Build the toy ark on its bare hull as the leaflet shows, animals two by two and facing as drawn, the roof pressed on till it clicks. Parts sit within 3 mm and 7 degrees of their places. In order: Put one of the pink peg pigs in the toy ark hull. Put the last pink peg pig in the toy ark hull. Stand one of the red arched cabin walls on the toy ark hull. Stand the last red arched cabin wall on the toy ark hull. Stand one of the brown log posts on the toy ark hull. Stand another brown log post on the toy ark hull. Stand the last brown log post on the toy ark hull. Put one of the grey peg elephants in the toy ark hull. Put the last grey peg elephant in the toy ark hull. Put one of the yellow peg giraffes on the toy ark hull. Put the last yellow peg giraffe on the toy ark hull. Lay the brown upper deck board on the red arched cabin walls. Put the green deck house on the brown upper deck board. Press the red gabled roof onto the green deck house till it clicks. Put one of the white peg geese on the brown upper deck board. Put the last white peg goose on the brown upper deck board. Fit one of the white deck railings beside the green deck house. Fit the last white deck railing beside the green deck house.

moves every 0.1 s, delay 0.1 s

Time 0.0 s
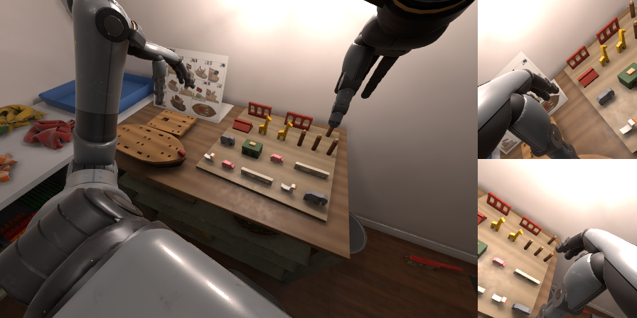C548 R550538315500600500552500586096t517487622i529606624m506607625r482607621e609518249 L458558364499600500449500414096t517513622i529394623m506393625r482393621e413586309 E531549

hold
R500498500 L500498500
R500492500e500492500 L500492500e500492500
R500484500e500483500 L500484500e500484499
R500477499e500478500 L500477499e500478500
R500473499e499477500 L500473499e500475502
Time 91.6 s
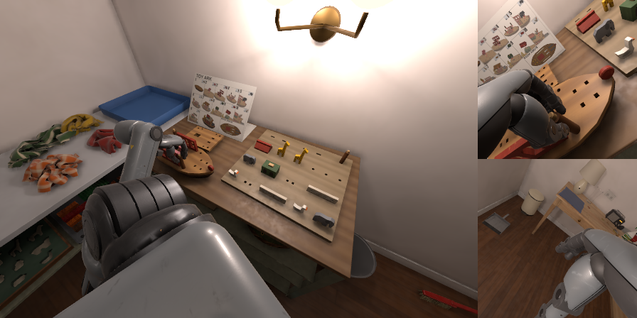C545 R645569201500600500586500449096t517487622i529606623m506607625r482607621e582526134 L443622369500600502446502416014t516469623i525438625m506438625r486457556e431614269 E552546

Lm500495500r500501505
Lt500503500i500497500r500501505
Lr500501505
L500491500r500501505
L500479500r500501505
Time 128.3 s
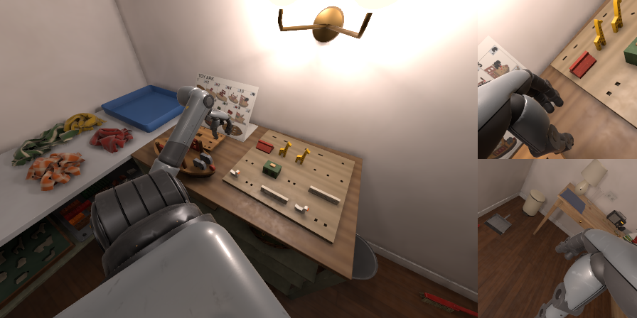C545 R645569201500600500586500449096t517487622i529606623m506607625r482607621e582526135 L489614403500600498419499441044t517484623i526423625m506423625r487460567e441606317 E552546

L535500524501517501500
L537500520501518501500
L539500516501518501500
L541500512501518501500
L542500508501517501500
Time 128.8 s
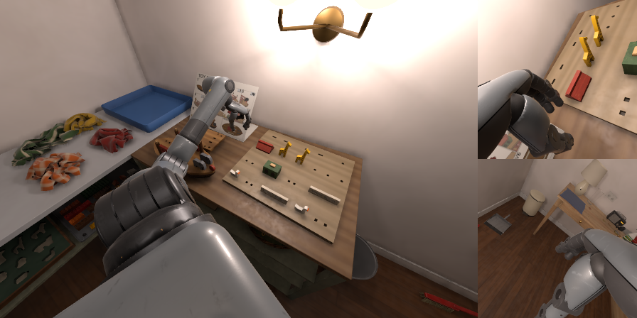C545 R645569201500600500586500449096t517487622i529606623m506607625r482607621e582526135 L509614413496600498404496471044t517484623i526423625m506423625r487460567e454595333 E552546

L542499503501517501500
L542499498501518501500
L542499495501518501500
L542499491501517501500
L541499488501517502500
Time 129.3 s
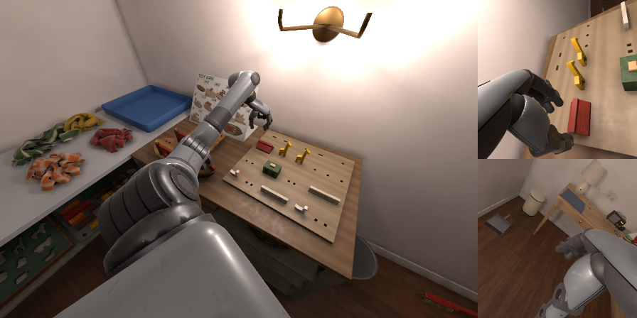C545 R645569201500600500586500449096t517487622i529606623m506607625r482607621e582526135 L532614412493600501400493504044t517484623i526423625m506423625r487460567e471588341 E552546

L540499486501517501500
L540499484501517501500
L540500483501517501500
L539501482501515501500
L536505482501510501500
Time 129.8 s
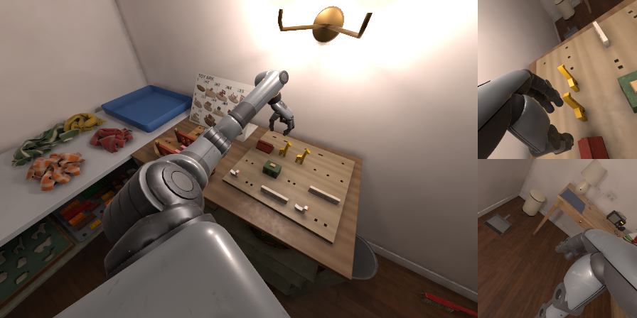C545 R645569201500600500586500449096t517487622i529606623m506607625r482607621e582526135 L554614404492600505407490535044t517484623i526423625m506423625r487460567e487583343 E552546

L527510486500505500500
L515515492
L506513497
L501507500
hold
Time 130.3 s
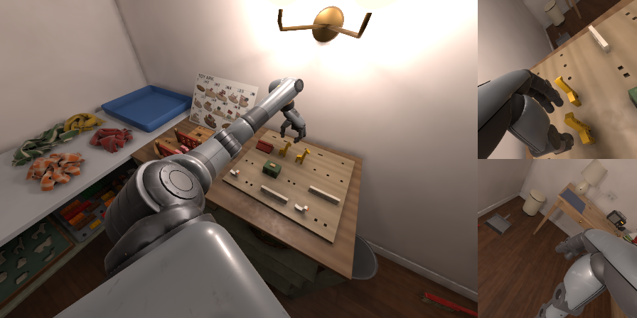C545 R645569201500600500586500449096t517487622i529606623m506607625r482607621e582526134 L562620400492600505409490539044t517484623i526423625m506423625r487460567e492584342 E552546

hold
hold
L500508499
L500517499
L500523500
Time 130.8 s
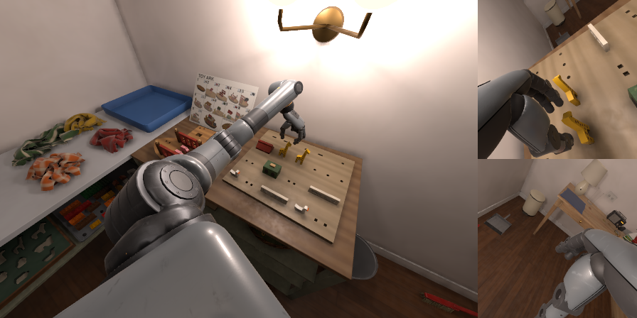C545 R645569201500600500586500449096t517487622i529606623m506607625r482607621e582526135 L562622399492600505409490539044t517484623i526423625m506423625r487460567e492585341 E552546

L500525500t500497500i500503500m500503500
L500522500501501500500t500495500i500505500m500505500
L500515500i500505500m500505500
L500507500500500500500t500496500i500505500m500505500
Lt500496500i500505500m500505500
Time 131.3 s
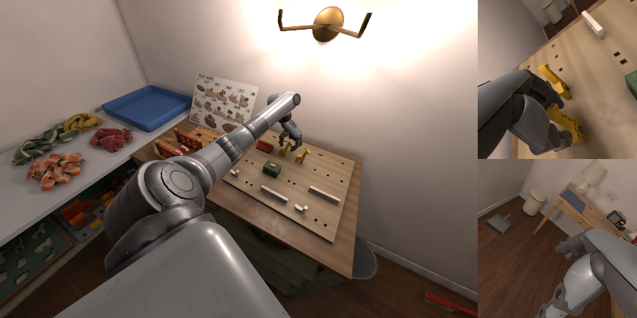C545 R645569201500600500586500449096t517487622i529606623m506607625r482607621e582526135 L562633400492599506409490540034t517479623i526429625m506428625r487460567e493588340 E552546

Lm500504500
Lt500496500i500505500m500505500
Lt500496500i500505500m500505500
Lt500496500i499505500m500505500
Lt500496500i499506500m500505500
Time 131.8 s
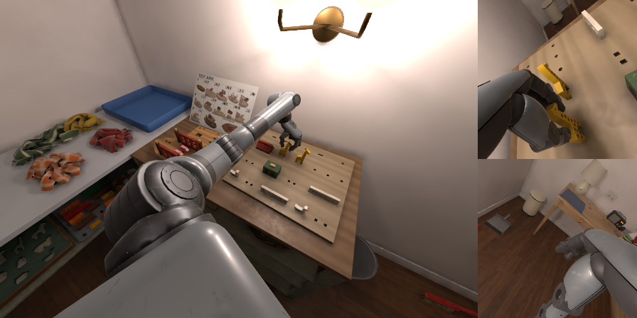C545 R645569201500600500586500449096t517487622i529606623m506607625r482607621e582526135 L562633400492599506409490540021t517473623i525436625m506436625r487460567e493588340 E552546

Lt500496500i499506500m500505500
Lt500496500i499506500m500505500
Lt500496500i499506500m500505500
Lt500496500i499506500m500505500
Lt500501500i500501499m500505500
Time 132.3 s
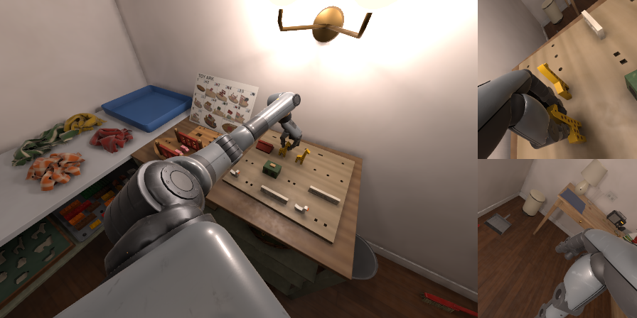C545 R645569201500600500586500449096t517487622i529606623m506607625r482607621e582526135 L562633400492599506409490540009t517469624i524443626m506444625r487460567e493588340 E552546

Lt500498500i500502499
Lt501491498i499506498m500502499r500500499
Lt502484495i499510497m500504497r500500497
Lt502480494i499513496m500506496
Lt502481494r500500497
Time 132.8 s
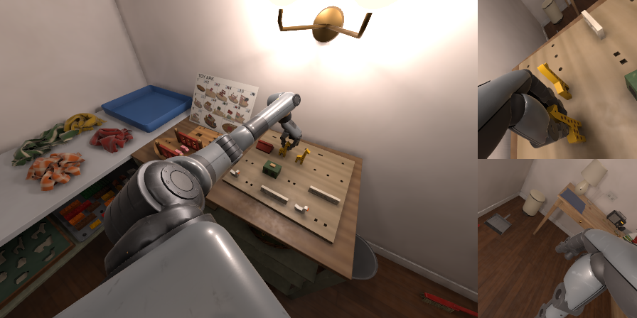C545 R645569201500600500586500449096t517487622i529606623m506607625r482607621e582526135 L562633400492599506409490540004t516467623i524444626m506450622r487460564e493588340 E552546

Lt503481494i499514495r500500497
L500499499r500500497
L500491500r500500497
L500481501
L496469503500499499500r500499497
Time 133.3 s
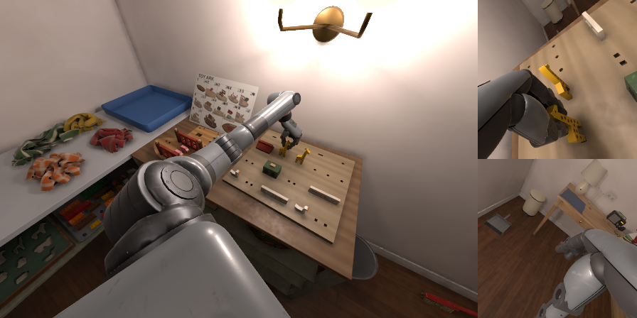C545 R645569201500600500586500449096t517487622i529606623m506607625r482607621e582526134 L562629400492599506409490540002t515467624i524444626m506452621r487460560e492587340 E552546

L490463506500498500500
L478466514500493500500
L469473520500487500500t505482494r500499499
L467482521499484500500
L469488520499483500500
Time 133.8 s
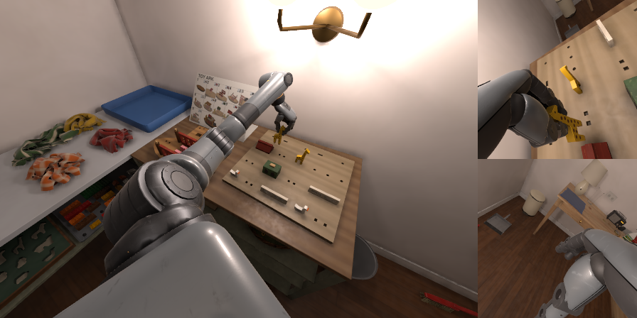C545 R645569201500600500586500449096t517487622i529606623m506607625r482607621e582526135 L550613407491600504403490523002t516467624i524444626m506452621r487458557e484584343 E552546

L471493518500482500500
L472495517500481500500
L472495517500481500500
L472494517500482501500
L471495516500482501500
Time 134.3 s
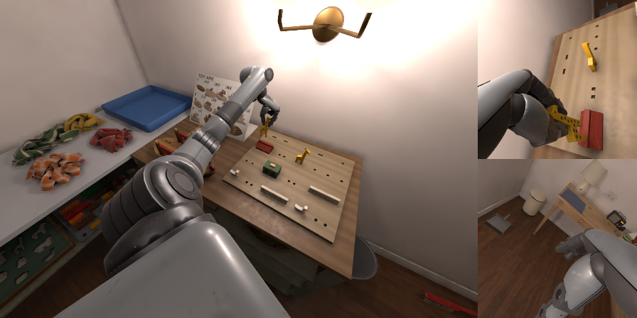C545 R645569201500600500586500449096t517487622i529606623m506607625r482607621e582526135 L534609417490599500401490488002t516467624i524444626m506452621r487458557e474585343 E552546

L471495515500482500500
L471494514501482500500
L471494514501482500500
L470494513500482500500
L470495512500482500500
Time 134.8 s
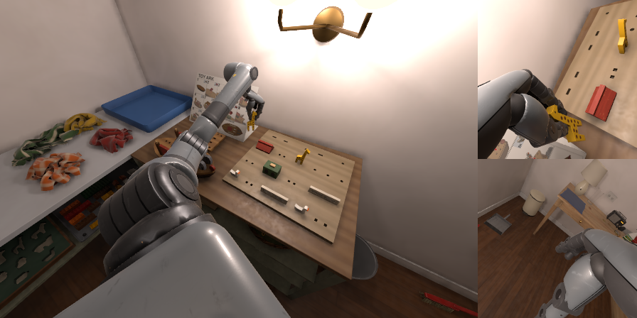C545 R645569201500600500586500449096t517487622i529606623m506607625r482607621e582526135 L518606425491600497412491454002t516467624i524444626m506452621r487458557e465586342 E552546

L470495512500482501500
L469494511500482501500t506481494r500499499
L468494510500482500500
L468495508500482500500
L469494507500482501500
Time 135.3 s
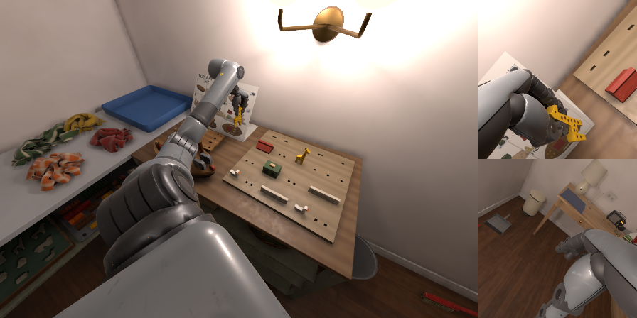C545 R645569201500600500586500449096t517487622i529606623m506607625r482607621e582526135 L500603430492600494433490427002t517467624i524444626m506452621r486457556e458586340 E552546

L468494506500481501500
L468495505500481500500
L468495504500482500500
L468494503500482500500
L467494501500482501500
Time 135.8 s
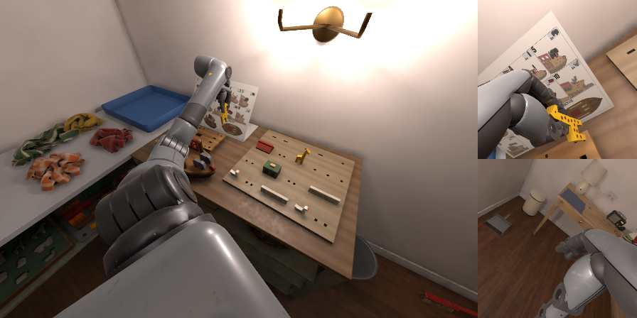C545 R645569201500600500586500449096t517487622i529606623m506607625r482607621e582526135 L483600433495600492463490408002t517467624i524444626m506452621r486457556e451587337 E552546

L467494500500482501500
L468494499500482500500
L468494498500482500500
L467494497499482501500
L467494496499482501500
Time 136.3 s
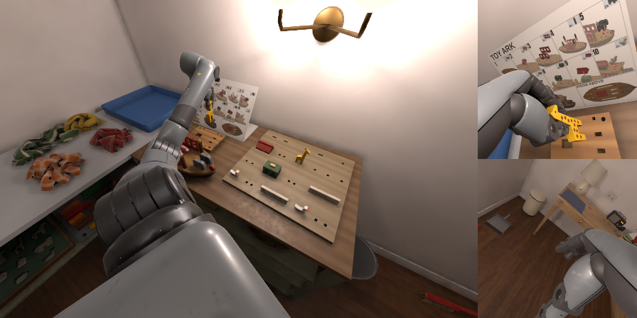C545 R645569201500600500586500449096t517487622i529606623m506607625r482607621e582526135 L465597432498599490497490401002t517467624i524444626m506452621r486457556e446587335 E552546

L468495495500482501500
L469495494500482501500
L468495493500482500500
L468494492500482500500
L469495491499482501500
